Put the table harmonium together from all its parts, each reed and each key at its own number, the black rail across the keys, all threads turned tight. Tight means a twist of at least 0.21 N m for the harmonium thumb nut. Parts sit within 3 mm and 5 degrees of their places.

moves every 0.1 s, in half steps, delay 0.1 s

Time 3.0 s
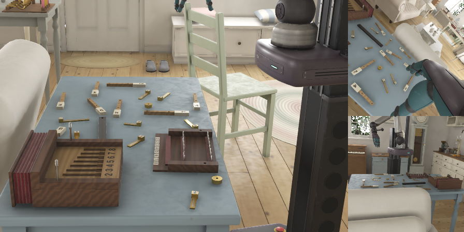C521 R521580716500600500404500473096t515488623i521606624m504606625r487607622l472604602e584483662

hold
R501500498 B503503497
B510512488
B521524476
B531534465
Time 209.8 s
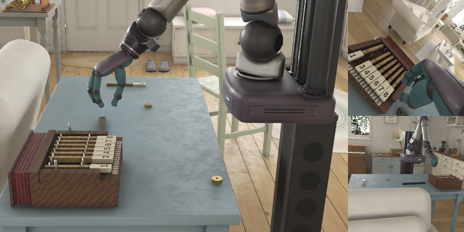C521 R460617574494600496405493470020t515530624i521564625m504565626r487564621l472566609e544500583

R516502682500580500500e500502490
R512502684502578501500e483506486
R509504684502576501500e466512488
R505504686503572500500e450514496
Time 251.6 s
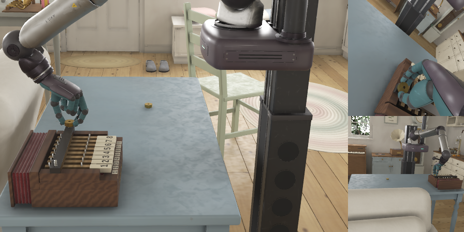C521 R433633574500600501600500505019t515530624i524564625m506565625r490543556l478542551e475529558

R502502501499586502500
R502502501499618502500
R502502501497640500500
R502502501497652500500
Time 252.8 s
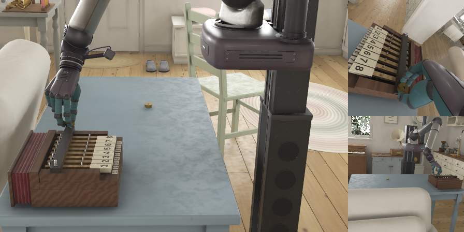C521 R433633574500600500465500406019t516528625i523562625m506563625r490543556l478542551e477509569

R502502504500658500500t500516495i499494498m500498498
R503502505500658500500
R503502505502658501500t501518495m500497499e606514377
R503502505502660501500t503523493i499493498m500495499
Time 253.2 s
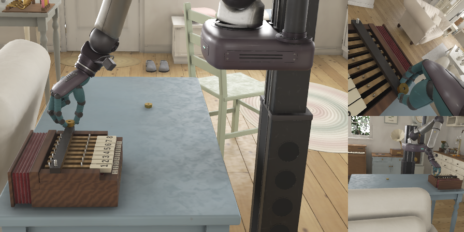C521 R433633574500600500408500461020t514527624i524561625m506563624r490543556l478542551e486504560

R505502504502660501500t503524492i498492497m500494498
R506502502499660502500t503524492
R504502501499658502500t503523493e603604390
R506502499499658502500
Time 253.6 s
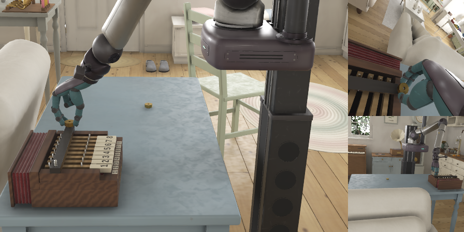C521 R433633575501600501409500541019t515528624i524561625m506562624r490543556l478542551e503510540

R504502498502658501500
R504504498502654501500t502517495i499493498m500496498
R504504498503636500500t501506499i500498500m500498500
R503502500503606500500t501498500i500501500m500501500
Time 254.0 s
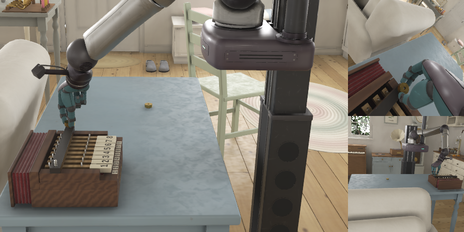C521 R433633575500600499468501595019t514529624i523562625m506564624r490543556l478542551e510525531

R503502500501548498500t501496500i500503500m500502500
R503502500501490498500t501495500i499504500m500503500
R504500501500430500500
R503498502500388500500
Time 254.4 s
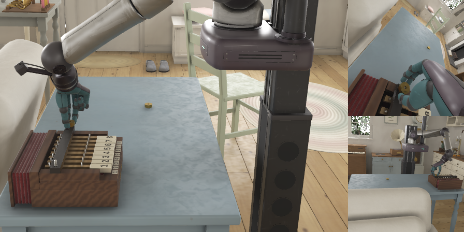C521 R433634574500600500507500600026t514525624i524565625m506566625r490543556l478542551e505531532

R503498502500360500500i500502500m500501500r500499502l500499501
R503498502500348500500t501500500m500502500r500497503l500499504
R503498502502344501500i501502500r500498506l500499503
R505498504502342501500r500500504l501499505
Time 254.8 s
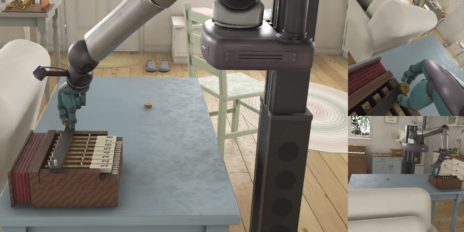C521 R433634574500600500456500590029t514523624i523567625m506568625r490542557l478541552e511522531

R504496501502342501500i500501500r500500503l500500503e392402619
R504496498499342502500i500501500r500500502l500500503e376422639
R504496495497340500500r500500502
R507496495496340499500r500500502e383466647
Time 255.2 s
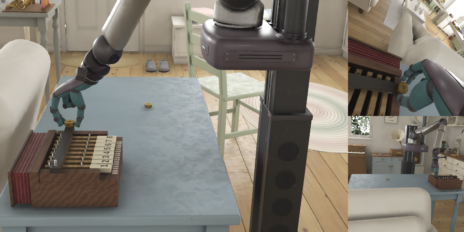C521 R433634576501600502402500519031t515523624i524569625m506569625r490541563l478540557e498507546

R505496497496340499500r500500502l501500501e398486634
R506496499496342499500r500500502
R506498502497342498500t500501500e430526585
R508498506498342496500l500499501
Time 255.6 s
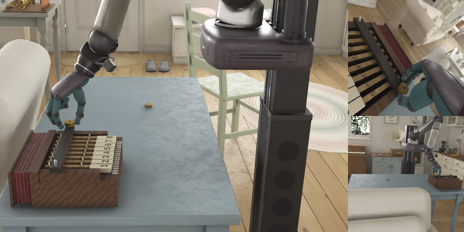C521 R432634574499600502420500441031t515523624i524570625m506569625r490541565l479540558e482503566

R505500509500342497500
R504500511500342497500
R501500511501342498500
R503500510502342497500
